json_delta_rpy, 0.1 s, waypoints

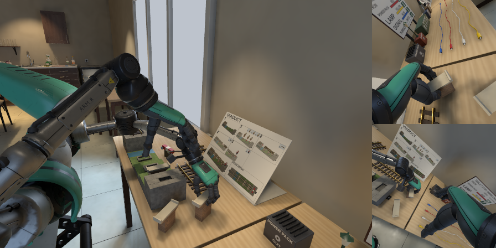R 401 -282 356, 0 0 -100, 100 0 0, 96, tips 15 -12 123, 21 106 124, 4 106 125, -13 107 122, -28 104 102. L 567 -204 81, 0 0 -100, -41 91 0, 27, tips 15 -25 124, 24 -67 125, 7 -67 125, -10 -40 62, -21 -39 56. Base. Camera 235 -720 594, 41 84 -35, 90 -43 2

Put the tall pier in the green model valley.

{"right": {"position": {"x": 0.1, "y": 0.0, "z": 0.0}}, "left": {"position": {"x": -0.1, "y": 0.1, "z": 1.0}, "rotation": {"roll": 0.0, "pitch": 0.0, "yaw": 0.5}, "grip": 0.13, "thumb": {"thumb_x": 1.6, "thumb_y": -15.8, "thumb_z": -4.6}, "index": {"index_x": -1.1, "index_y": 9.1, "index_z": -2.1}, "middle": {"middle_x": -0.4, "middle_y": 9.0, "middle_z": -2.9}, "ring": {"ring_x": 0.0, "ring_y": 0.0, "ring_z": -3.5}, "little": {"little_x": -0.1, "little_y": 0.0, "little_z": -1.5}}, "base": {"forward": -0.1, "left": -0.7, "turn_left": 0.0}}
